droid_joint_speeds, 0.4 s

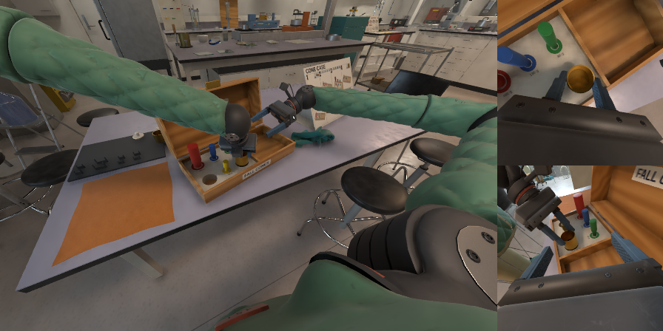R joints 103 86 -106 118 155 -56 -79, 601 -358 142, 5 93 -36, 100 -6 0, 110. L joints 117 5 -110 120 73 -58 88, 557 -249 82, 41 -28 -87, -58 -82 0, 48. Torso joints 449. Base. Head -29 43. Camera 132 -46 463, 64 -35 -68, -48 -88 0

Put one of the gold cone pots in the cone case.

[0.00, 0.00, 0.00, 0.00, 0.00, 0.00, 0.00, 0.00, -0.02, -0.01, -0.02, 0.00, -0.04, 0.00, 0.02, 0.66, 0.000, 0.000, 0.000, 0.000, 0.00, 0.00]
